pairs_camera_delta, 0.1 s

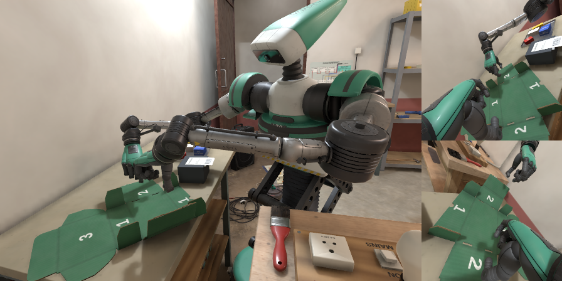R -257 148 850, 6 96 28, 30 25 -92, 30, tips 16 16 107, 16 78 107, 6 43 75, -10 40 66, -21 39 60. L -140 119 621, -7 89 45, 68 37 -63, 29, tips 16 -17 107, 16 -78 107, 6 -44 74, -10 -40 66, -21 -39 60. Base. Camera 456, -6 -95 -31

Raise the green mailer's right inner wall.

R: position x=-29 y=-11 z=+44 rotation rx=-0.3 ry=-1.2 rz=-0.9 grip=-1 thumb thumb_x=+0 thumb_y=+0 thumb_z=+0 index index_x=+0 index_y=-1 index_z=+0 middle middle_x=+0 middle_y=+0 middle_z=+0 ring ring_x=+0 ring_y=+0 ring_z=+0 little little_x=+0 little_y=+0 little_z=+0 | L: position x=-21 y=-6 z=+47 rotation rx=-1.9 ry=-0.7 rz=-2.4 thumb thumb_x=+0 thumb_y=+0 thumb_z=+0 index index_x=+0 index_y=+0 index_z=+0 middle middle_x=+0 middle_y=+0 middle_z=+0 ring ring_x=+0 ring_y=+0 ring_z=+0 little little_x=+0 little_y=+0 little_z=+0
